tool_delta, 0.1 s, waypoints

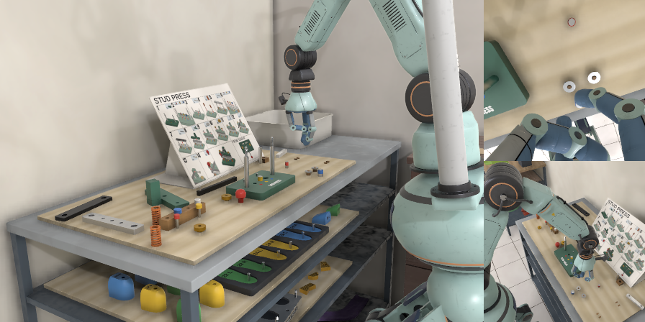R 174 319 1474, 1 100 1, 100 -1 8, 31, tips 0 29 102, 18 10 147, -18 10 147. Base. Camera 441, -1 25 97, 100 3 0

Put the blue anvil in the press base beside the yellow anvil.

R498499500501500500501t500500500i501499499m500500500 B503493485
